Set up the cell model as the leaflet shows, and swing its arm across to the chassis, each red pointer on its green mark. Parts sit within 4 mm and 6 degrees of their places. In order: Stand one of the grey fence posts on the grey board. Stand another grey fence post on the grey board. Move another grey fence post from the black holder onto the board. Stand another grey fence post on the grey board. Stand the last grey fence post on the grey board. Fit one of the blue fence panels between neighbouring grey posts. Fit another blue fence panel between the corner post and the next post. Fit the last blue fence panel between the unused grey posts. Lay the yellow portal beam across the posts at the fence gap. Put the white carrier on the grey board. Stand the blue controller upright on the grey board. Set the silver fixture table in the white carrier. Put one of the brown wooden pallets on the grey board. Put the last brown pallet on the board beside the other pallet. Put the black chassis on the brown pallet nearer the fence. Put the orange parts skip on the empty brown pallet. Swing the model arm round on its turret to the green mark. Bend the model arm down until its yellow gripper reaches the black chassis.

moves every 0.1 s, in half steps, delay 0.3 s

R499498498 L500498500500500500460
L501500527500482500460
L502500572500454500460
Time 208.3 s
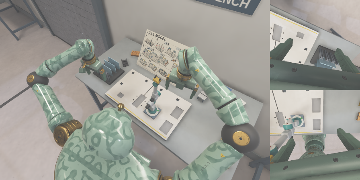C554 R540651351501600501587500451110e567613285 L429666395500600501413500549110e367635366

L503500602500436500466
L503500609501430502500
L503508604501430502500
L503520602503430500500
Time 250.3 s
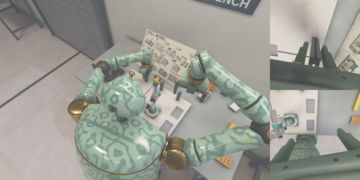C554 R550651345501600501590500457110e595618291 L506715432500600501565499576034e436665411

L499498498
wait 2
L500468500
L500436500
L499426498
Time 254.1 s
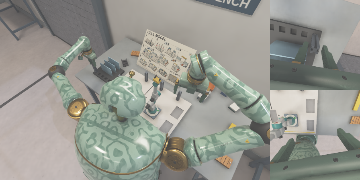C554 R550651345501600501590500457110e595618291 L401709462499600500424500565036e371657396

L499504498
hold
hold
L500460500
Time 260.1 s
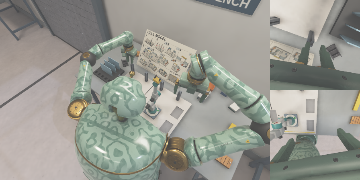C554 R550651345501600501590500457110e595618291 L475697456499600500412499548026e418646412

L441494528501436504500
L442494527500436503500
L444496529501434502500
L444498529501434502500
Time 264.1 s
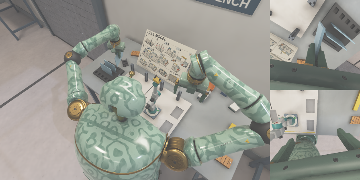C554 R550651345500600501590500457110e595618291 L458682451500600506407498537003e399640408

L509524488
L502508496499502498500
hold
hold
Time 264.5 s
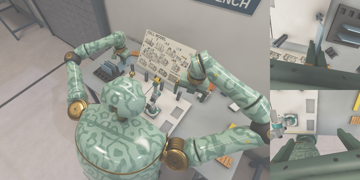C554 R550651345501600501590500457110e595618291 L467686439503600505424499565003e399642408

hold
L498504501
L498508501
L497510500
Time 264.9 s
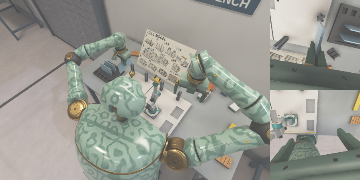C554 R550651345501600501590500457110e595618291 L467687439504600505424500566003e399643408

L497510500
L499510498
L500510500500498500500
L499508498
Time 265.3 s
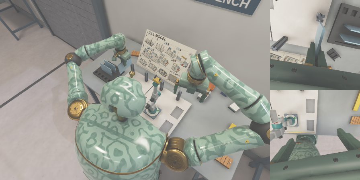C554 R550651345501600501590500457110e595618291 L467689439504600505424500566003e398644408

L498506497
L496504495498500501500
L498506497495500504500
L500508500494500505500
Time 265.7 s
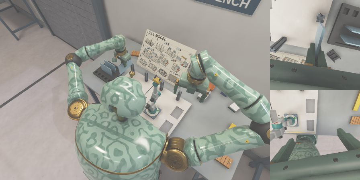C554 R550651345501600501590500457110e595618291 L467691439504600505424500565003e398645408

L501508502496500505500
L504508502498500504500
L503506500
L500504500498500501500
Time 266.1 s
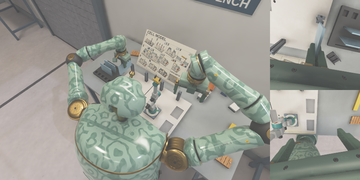C554 R550651345501600501590500457110e595618291 L466693439501600501424500565003e399645409

hold
hold
L499538498
L499578498
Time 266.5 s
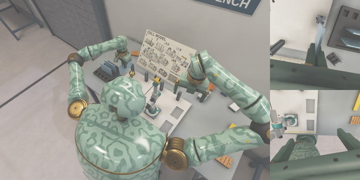C554 R550651345501600501590500457110e595618291 L467695439500600500424500565003e401645409

L500590500
L500580500
L499554498
L499528498
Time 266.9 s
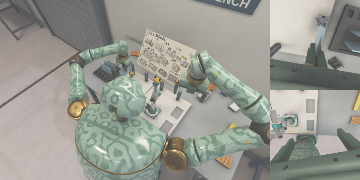C554 R550651345501600501590500457110e595618291 L467706439499600500424500565003e401650410

L499512498
hold
hold
L499504498500500500517
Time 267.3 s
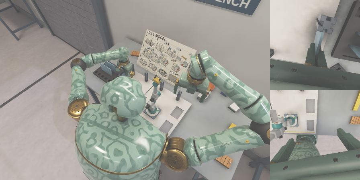C554 R550651345501600501590500457110e595618291 L467716439500600500424500565003e400657411

L499502498
hold
hold
hold
hold
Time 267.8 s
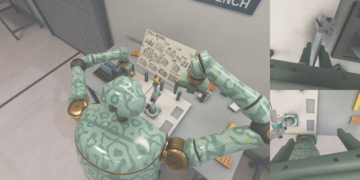C554 R550651345501600501590500457110e595618291 L467717439500600500424500565020e400657411

L500498500
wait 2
L500464500
L500428500500502500500
L499418498500510500500
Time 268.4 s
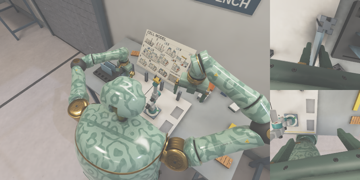C554 R550651345501600501590500457110e595618291 L467716439500600500424500565020e400657411

L494422502497520500506
L481432515497538500500
L465446527499556498500
L451466538497562500500
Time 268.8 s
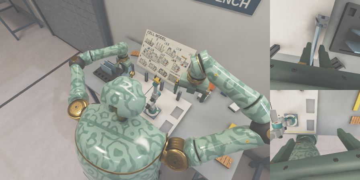C554 R550651345501600501590500457110e595618291 L467706439500600501425500566020e400651410

L443480544497562500500
L442492545497562500500
L440498547498562501500
L440500547500562500500
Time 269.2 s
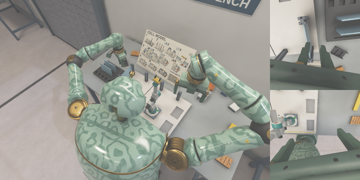C554 R550651345501600501590500457110e595618291 L460692445501600499456501590026e398649409

L440500547500562500500
L437502546498562501500
L440506547498562501500
L443518544498564501500
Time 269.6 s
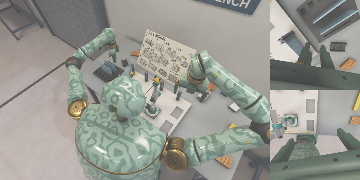C554 R550651345501600501590500457110e595618291 L447691456500600497503503600026e395652409

L449528539500560503500
L468538525501540502500
L489540509501518502500
L497526502501506502500
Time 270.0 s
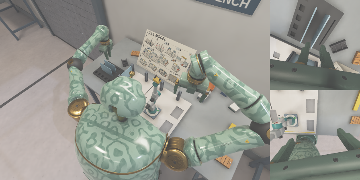C554 R550651345501600501590500457110e595618291 L433693466498600495550505587026e396656409

hold
hold
L500498497
hold
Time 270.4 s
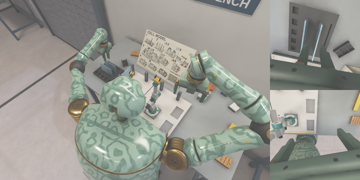C554 R550651345501600501590500457110e595618291 L429700469496600496566506575026e397662410

hold
L510522503511498491500
L516544505519498485500
L510554503514500489500
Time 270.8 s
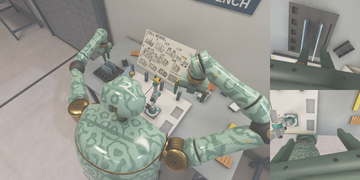C554 R550651345501600501590500457110e595618291 L429700469496600496566505575026e397662410

L503554500
L500554500
L500552500
L499538498
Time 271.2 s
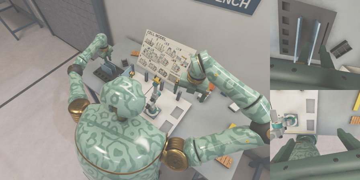C554 R550651345501600501590500457110e595618291 L432708470503600505565494576026e391668407

L499520498502500499474
L499510498
hold
L508504507
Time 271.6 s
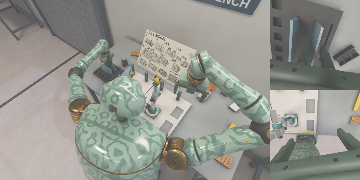C554 R550651345501600501590500457110e595618291 L432719470504600505565494576026e391673406

hold
hold
hold
hold
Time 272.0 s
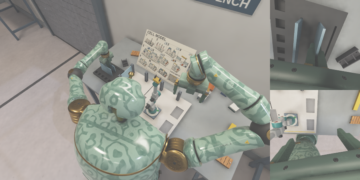C554 R550651345501600501590500457110e594618291 L430720469502600504565495576003e390673406

hold
R525500539505528496500 L511460507506500495500
R549502573511554491500 L511416507
R558506581514562489500 L512384506506500495500
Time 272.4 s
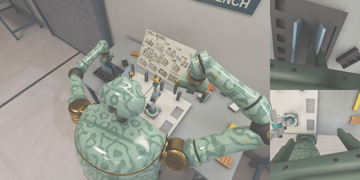C554 R550651345501600501590500457110e595618291 L430720469502600503565497576003e391673407

R559516576513564487500 L508380497501500502500
R550536565511564484500 L527384486
R542558554509564483500 L554400475498500504500
R531578534508564481500 L585432462
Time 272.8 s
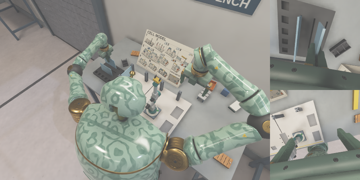C554 R560652360508599507568500426110e594618295 L432702470503600506565494576003e391667408

R518586514506562482500 L604460452498500504500
R508578501505554484500 L610480450498500504500
R503562498503542488500 L610488450500500503500
R500534497502524493500 L612492448500500503500
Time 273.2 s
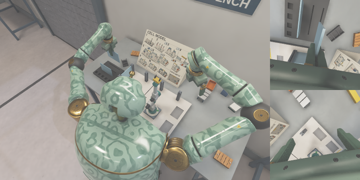C554 R568666370523597505525499403110e593621304 L446684463500600505565496576003e398655410

R500510497 L614494447500502503500
R500500497500500500500 L612496448500502503500
L606502451
L574518465500500500500
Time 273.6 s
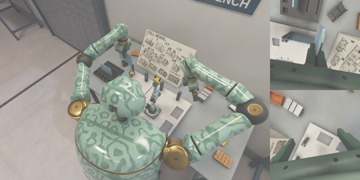C554 R569677370531595500498501400110e594626310 L471682452497600505565498576003e412650412

L540532479
L514524492500500500500
hold
hold
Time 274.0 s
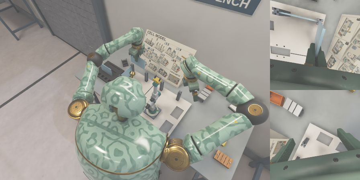C554 R569677370531595500499500400110e594626310 L490685443495600505566500575003e428648412

hold
L498500501
L498504501
L498506501500498500500
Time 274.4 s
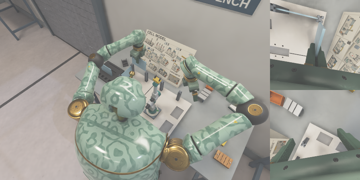C554 R569677370531595500499500400110e594626310 L492687443495600505566500575003e430650412

L497508502
L498510501
L500510500
L499510498
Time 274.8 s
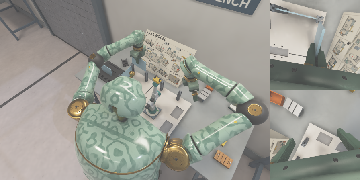C554 R569677370531595500499500400110e594626310 L491688443495600504565500576003e430650412

L500508497
L502504496502500499500
L504504495500500497500
L500506497496500495500
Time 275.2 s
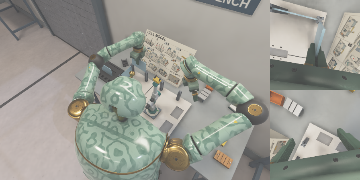C554 R569677370531595500499500400110e594626310 L491691444495600504565500576003e429652412

L497508502494500495500
L495508504496500495500
L496508501498500497500
L497506500
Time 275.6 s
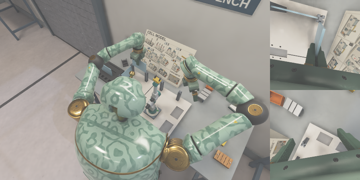C554 R569677370531595500499500400110e594626310 L492692443498600503565499576003e429653412

hold
hold
hold
L499540498
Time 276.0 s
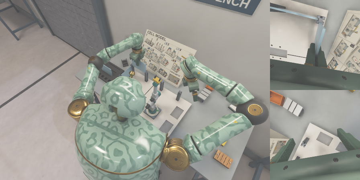C554 R569677370531595500499500400110e594626310 L491694444500600501565499576003e427655413

L499580498
L500590500
L500578500
L499554498
L499530498
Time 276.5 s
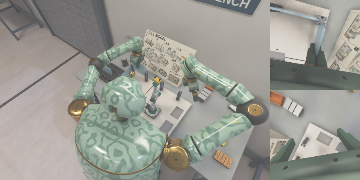C554 R569677370531595500499500400110e594626310 L491703444499600501565500576003e427661413

L500512500
L499504498
hold
hold
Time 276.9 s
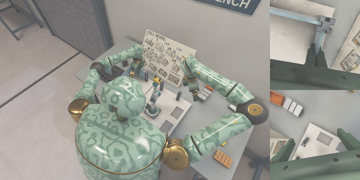C554 R569677370531595500499500400110e594626310 L491715444500600501565500576003e426669412

L499502498500500500517
L499500498
hold
hold
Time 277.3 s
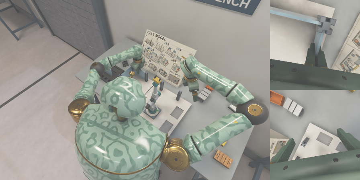C554 R569677370531595500499500400110e594626310 L491716444500600501565499576003e426669412

hold
L500498500
hold
hold
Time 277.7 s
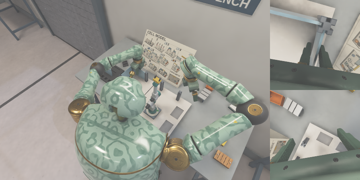C554 R569677370531595500499500400110e594626310 L491716444500600501565499576020e426669412

hold
L499470498
L500440500
L500430500
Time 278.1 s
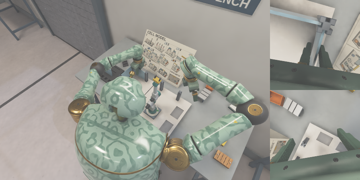C554 R569677370531595500499500400110e594626310 L491716444500600501565499576020e426669412

L493432501500500500506
L452442510498500501500
L409454520497500502500
L384470527
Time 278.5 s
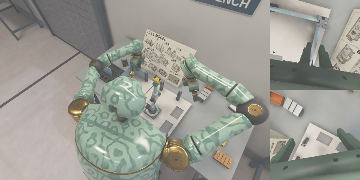C554 R569677370531595500499500400110e594626310 L491704444500600501565499576020e426663413

L376486530497500502500
L375494529
L374494530497500502500
L372494531495500504500
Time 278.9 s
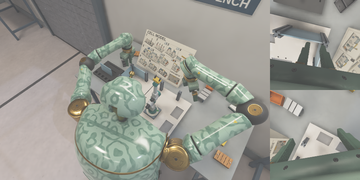C554 R569677370531595500499500400110e594626310 L471695449499600500565500576026e413657413

L375496529
L375500529497500502500
L383506525
L419522517
